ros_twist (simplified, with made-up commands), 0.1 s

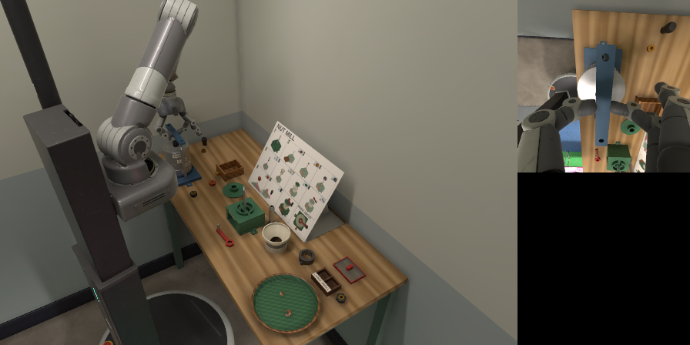R 394 366 1002, 0 0 -100, 98 -18 0, 19, tips 0 -23 157, 30 95 176, 0 19 160, -30 95 176. Camera -253 -948 1863, 52 61 -60, 76 -65 -1

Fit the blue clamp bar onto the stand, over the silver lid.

twist: {linear: {x: -0.007, y: 0.000, z: -0.043}, angular: {x: 0.00, y: 0.00, z: 0.00}}
gripper: {position: 0.004}
thumb: {thumb_x: 0.000, thumb_y: 0.000, thumb_z: 0.000}
index: {index_x: 0.000, index_y: 0.000, index_z: 0.000}
middle: {middle_x: 0.000, middle_y: 0.000, middle_z: 0.000}
ring: {ring_x: 0.000, ring_y: 0.000, ring_z: 0.000}
